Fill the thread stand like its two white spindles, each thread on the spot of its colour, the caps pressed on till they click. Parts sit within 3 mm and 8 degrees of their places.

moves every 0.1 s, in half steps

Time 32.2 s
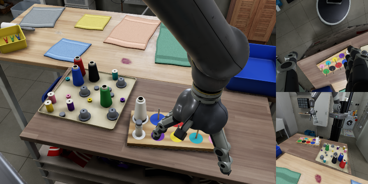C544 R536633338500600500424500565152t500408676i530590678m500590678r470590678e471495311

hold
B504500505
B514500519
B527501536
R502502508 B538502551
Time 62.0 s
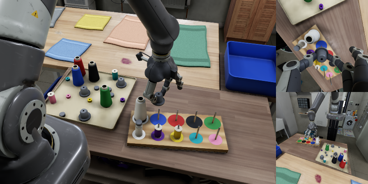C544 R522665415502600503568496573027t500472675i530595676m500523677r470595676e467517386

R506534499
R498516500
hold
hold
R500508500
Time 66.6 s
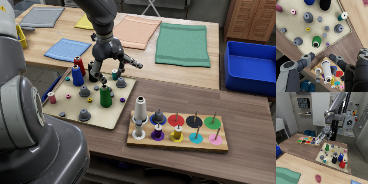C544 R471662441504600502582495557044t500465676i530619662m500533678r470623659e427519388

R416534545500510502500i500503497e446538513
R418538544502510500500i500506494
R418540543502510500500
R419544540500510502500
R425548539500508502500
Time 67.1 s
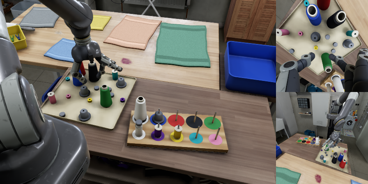C544 R449673453504600502587496549044t500465676i530619662m500533678r470623659e413531392

R436550534502506500500
R447546527502506500500
R465536517
R484528510
R495514503
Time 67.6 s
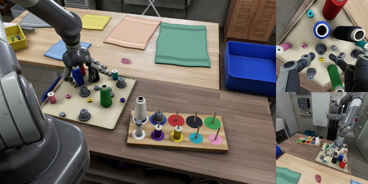C544 R439684458504600502589495546044t500465676i530619662m500533678r470623659e406543395

R500504500
hold
hold
R500500500500502500500
hold
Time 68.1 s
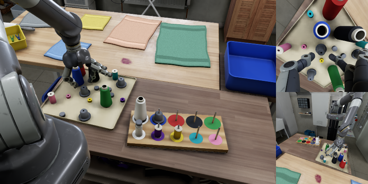C544 R439684458504600502589495545044t500465676i530619662m500533678r470623659e406543395

R500508500
R502518500
R502530500
R500534502
R498532500
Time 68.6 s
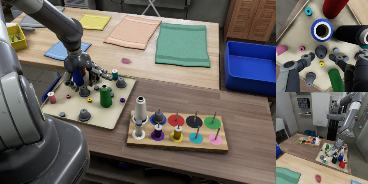C544 R439690459504600502589495545044t500465676i530619662m500533678r470623659e406548397

R500528498t500503500m500496500r500502498
R500518500t500504500m500495500e497516505
R500510500t500504500e496508501
Rt500504500m500495500e500504502
Rt500504500m500495500
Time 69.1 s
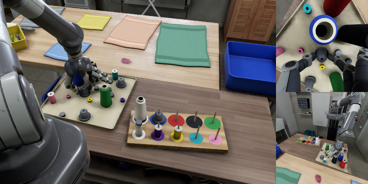C544 R438694458504600502589495545034t500470675i530619662m500526678r470622659e406551399

Rt500504500
Rt500504500m500495500
R500500500t500501500m500497499r500502498
Rt500505499i500503497m500490497r500499500
Rt500509497i500499501m500484494r500496504
Rt500511497i500495504m500483494r500493505
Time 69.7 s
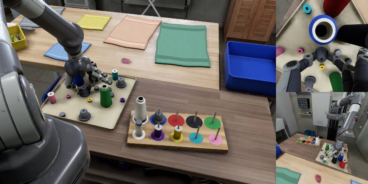C544 R439694459504600502589495545028t500472676i530617664m500523677r470618663e406551399

R500498500t500512496i500494504m500483494r500493505
R500484500i500494504r500492506
R502468500i500494504r500492505
R505444497i500492505r500493504
R515424492
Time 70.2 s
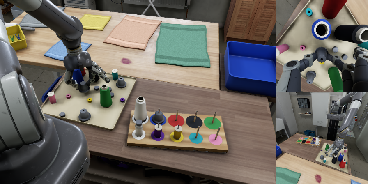C544 R439685458504600502589495545027t500472675i530606671m500523677r470605671e406546396

R528412487i500495503r500494503
R545412481i500496502r500493504e514436474
R559418473e523438476
R571428469i500497501r500495502e534442479
R580442464i500497501r500498501e541450484
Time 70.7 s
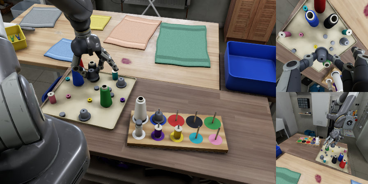C544 R454663452504600503589495545027t500473675i530600674m500523677r470597676e412527389

R588450462i500496502r500498501e546456487
R591460459i500495502r500498501e549462490
R593466459e551470492
R595474459e554476495
R595480459e555480497
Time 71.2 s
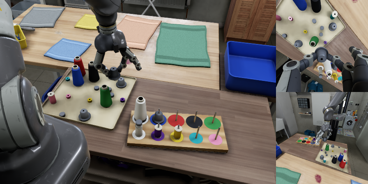C544 R480653441504600502589495545027t500473675i530594676m500523677r470595676e426517386

R596486456e555486499
R596490456e558490500
R597494458e561494504
R597500458e563500505
R597506458e565506505
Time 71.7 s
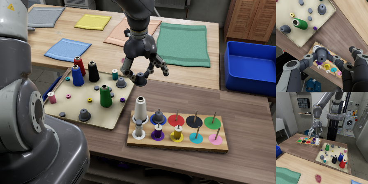C544 R506652429504600502589496545027t500473675i530594676m500523677r470595676e443514387

R596512456e567510506
R596518456e570514508
R595522459e570520508
R592532461e572528507
R584542463e572534507
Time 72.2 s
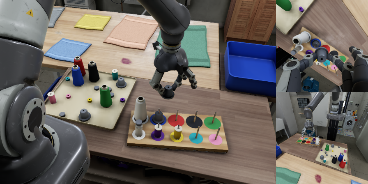C544 R532659418504600502589496545027t500473675i530594676m500523677r470595676e462520389

R567548469e562536510
R544548479
R522540489
R509528496
R502514500
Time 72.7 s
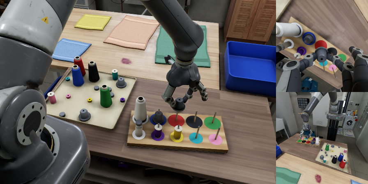C544 R541670413504600502589496545027t500473675i530594676m500523677r470595676e474528391

hold
hold
hold
R500508500
R500518498
R500518498
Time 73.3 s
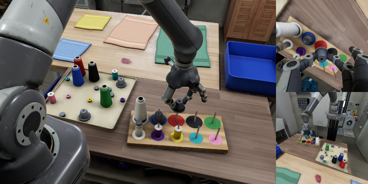C544 R541672413504600502589495545027t500473675i530594676m500523677r470595676e475529392

R498510500
R498508500
R500512500
R500522500
R500532500
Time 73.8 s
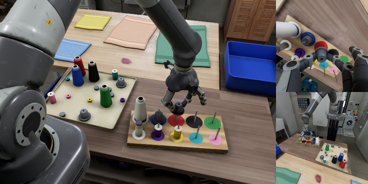C544 R541676413504600502589496545027t500473675i530594676m500523677r470595676e477532393

R500540500
R500546500
R500544500
R500538500
R500526500
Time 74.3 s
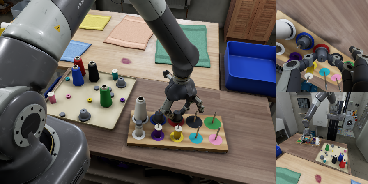C544 R541687414504600502589496545027t500473675i530594676m500523677r470595676e481539395

R500516500
R500506500
hold
hold
R500500500
Rt500509497m500488496
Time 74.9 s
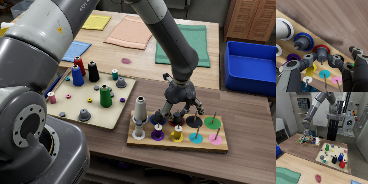C544 R541689414504600502589495545027t500473675i530594676m500523677r470595676e482541395

Rt500503499m500496499
Rt500499500m500501500
Rt500498500m500502500
Rt500497500m500502500
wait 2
Ri500511494m500502500r500511494
R498498500t500497500i500517491m500505500r500517491
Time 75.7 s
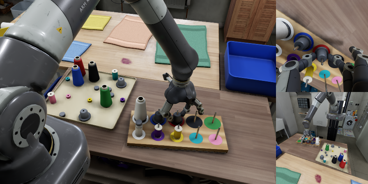C544 R541689414504600502589495545034t500469675i530597675m500527678r470597675e482541395

R498484500t500496500i500517490m500506500r500519489
R495464505i500515490r500514490
R483442516i500513491r500512490e461466499
R470432530i500510493r500509492
R452436549i500506495r500509492
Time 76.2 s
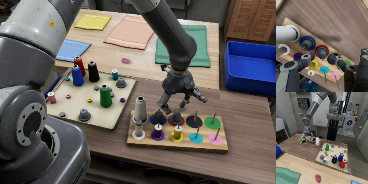C544 R537678417504600503589495545044t500465676i530622660m500532678r470619662e474533395

R437448563r500503497
R429464573i500502498r500503497
R426478578
R426490578i500504496r500503497
R424498578e437520519
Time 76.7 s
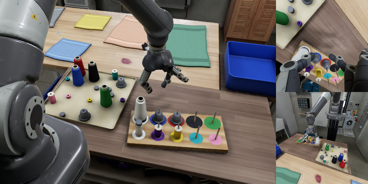C544 R518669437504600502589495545044t500465676i530622659m500533678r470618663e456531398

R422504577r500503497e441526518
R424510578e447530517
R426516578i500504496e451536518
R426520576e455540519
R426526576e459546518
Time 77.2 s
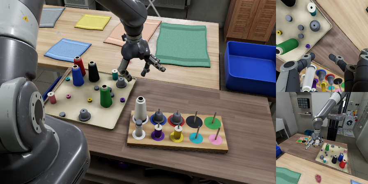C544 R497672458504600502589496545044t500465676i530622659m500533678r470616665e441540403

R427532573r500506495e465550517
R435536563e469552516
R449536553r500505496
R467534535r500505496
R484528518r500505496
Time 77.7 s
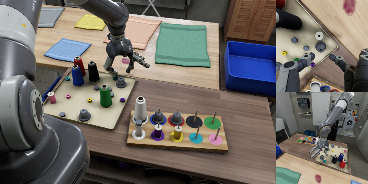C544 R482682473504600501589496545044t500465676i530622659m500533678r470620661e433554407

R494514508r500505496
R500504500
hold
Rr500502498
R500502500
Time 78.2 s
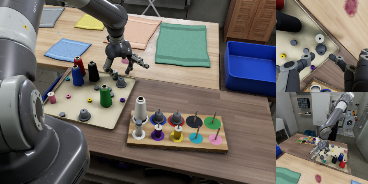C544 R481684474504600502589495545044t500465676i530622659m500533678r470623659e433555407

R500510500
R500518500
R500528500
R500534500
R501534498
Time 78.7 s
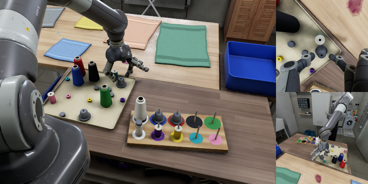C544 R481689474504600502589496545044t500465676i530622659m500533678r470623659e434560408

R502528500t500504500i500503497m500496500r500502498
R500518500m500495500
R498510500t500504500m500495500
R500504500t500504500i500503497m500495500
Rt500504500m500495500
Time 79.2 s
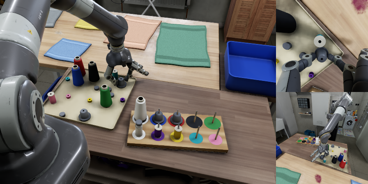C544 R481694474504600502589495545034t500470675i530621660m500527678r470622659e435563409

R500500500t500504500m500495500
Rt500504500m500495500
Rt500503499i500503497m500494498r500502498
Rt500507498i500499500m500488496r500498501
Rt500510496i500496503m500483493r500494505
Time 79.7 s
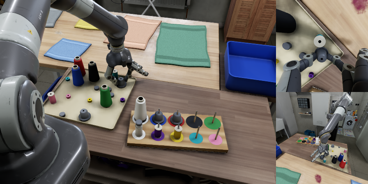C544 R481694474504600502589495545028t500472676i530617664m500523678r470618663e435563409

Ri500494505r500493506
R500498498t500512497i500495503m500483494r500494504
R503486497i500497502r500495503
R509472494i500497502r500495503
R524458482i500493504r500493505
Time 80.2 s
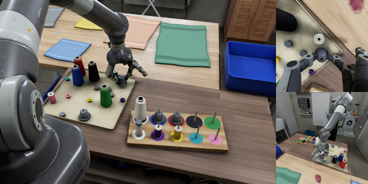C544 R482690473504600502589495545027t500473676i530609669m500523678r470609669e435560409

R540452468i500495503r500492505
R555450456i500496502r500496502
R567452447i500495502r500501499e530448487
R573456443r500499500e534452486
R574460441i500495503r500496502e537456485
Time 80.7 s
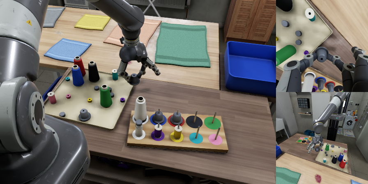C544 R499677460504600503589495545027t500473676i530600674m500523678r470603673e442546405

R576464440i500494503
R576466440i500495502r500496502
R576470440
R576474439
R578476438t500511496r500498501
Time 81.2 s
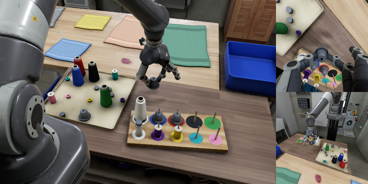C544 R520669443504600503589495545027t500473676i530595676m500523678r470598675e455535400

R578476438
R578480438e547484482
R578484438e548490484
R578486438e553492481
R580488438e555494481
